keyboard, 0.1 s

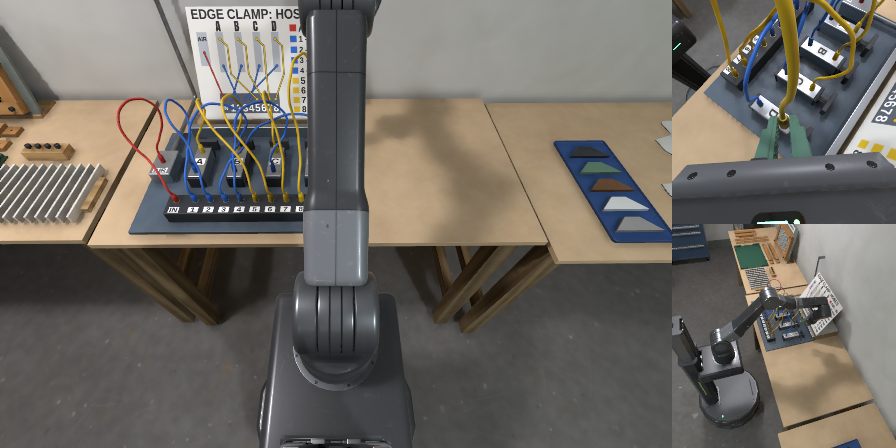R -44 475 733, -46 79 -40, -66 -1 75, 12. Base. Head 0 55. Camera 1514, 0 82 57, 100 0 0

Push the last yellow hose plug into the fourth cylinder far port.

> a5 f23 s2 k2 j2 x12
